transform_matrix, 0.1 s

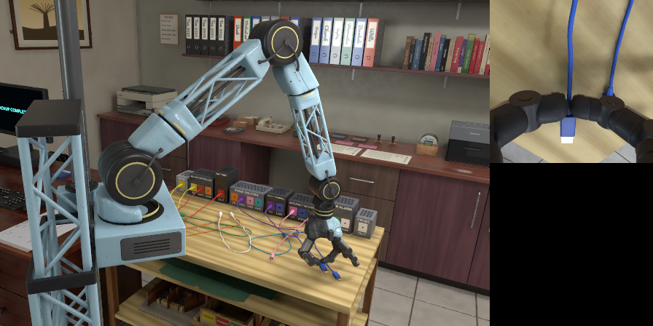R 656 36 841, 5 0 -100, 99 -10 5, 0, tips 0 -15 157, 30 107 170, 0 8 160, -30 112 167. Base. Camera -9 -986 1565, 33 89 -31, 94 -34 4
matrix: 0.103 0.993 0.048 0.656 0.995 -0.104 -0.001 0.036 0.004 0.047 -0.999 0.841; gripper: 0.000; thumb: 0.000 -0.015 0.157; index: 0.030 0.107 0.170; middle: 0.000 0.008 0.160; ring: -0.030 0.112 0.167
base: 0.000 0.000 0.000

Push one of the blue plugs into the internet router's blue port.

matrix: 0.103 0.994 0.047 0.657 0.995 -0.103 -0.002 0.036 0.003 0.047 -0.999 0.841; thumb: 0.000 -0.014 0.157; middle: 0.000 0.005 0.158; ring: -0.030 0.107 0.170
